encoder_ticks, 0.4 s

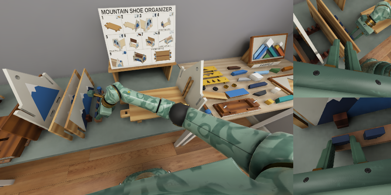R joints 59 -6 -64 70 -139 73 -52, 472 198 49, 0 65 -76, 100 0 0, 31. L joints 114 106 -79 117 -80 83 -55, 400 408 361, 55 -54 -64, -70 -71 0, 12. Torso joints 284. Base. Camera 162 -14 532, 61 -12 -78, -19 -98 0
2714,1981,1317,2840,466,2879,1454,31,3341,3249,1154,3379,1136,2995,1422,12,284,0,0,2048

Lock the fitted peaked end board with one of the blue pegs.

2740,1989,1317,2873,467,2908,1478,21,3341,3249,1154,3379,1136,2995,1422,12,284,0,0,2048
